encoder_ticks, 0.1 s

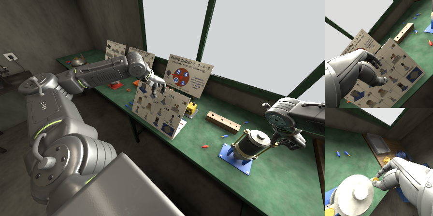R joints 117 17 -134 89 87 -79 129, 579 -170 246, 0 0 -100, 45 -89 0, 2, tips 13 29 104, 14 50 106, 5 38 52, -9 36 47, -18 35 43. L joints 110 90 -101 122 80 -63 25, 454 357 317, 0 0 -100, -98 18 0, 33, tips 12 -16 105, 20 -62 105, 5 -63 106, -8 -34 55, -18 -33 50. Torso joints 750. Base. Camera 118 54 663, 55 45 -71, 64 -77 0
3374,2242,520,3065,3038,1152,3517,2,13,29,104,14,50,106,5,38,52,-9,36,47,-18,35,43,3299,3072,900,3440,2958,1326,2335,33,12,-16,105,20,-62,105,5,-63,106,-8,-34,55,-18,-33,50,750,0,0,2048

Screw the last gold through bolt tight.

3409,2299,497,3159,2935,1274,3387,3,13,28,104,14,51,106,5,38,53,-9,35,47,-18,35,43,3298,3072,899,3441,2956,1327,2336,34,12,-16,105,20,-62,105,5,-63,106,-8,-34,55,-18,-33,50,751,0,0,2048
